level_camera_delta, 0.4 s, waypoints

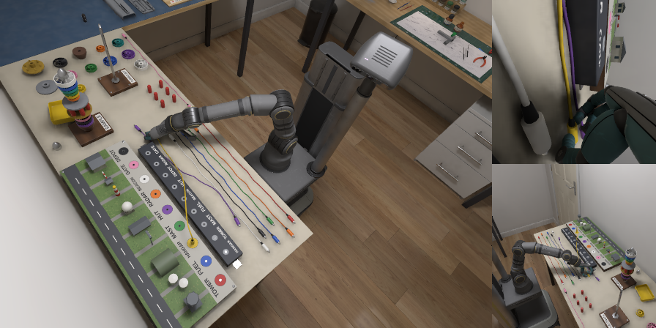R -234 986 741, -40 74 53, -80 0 -59, 8, tips 14 25 90, 15 54 91, 5 37 62. Base. Camera 987, 11 84 53, 99 -13 0

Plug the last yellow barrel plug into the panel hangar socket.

R500502500500500500493t500505501i501494501m500500499 B500500500
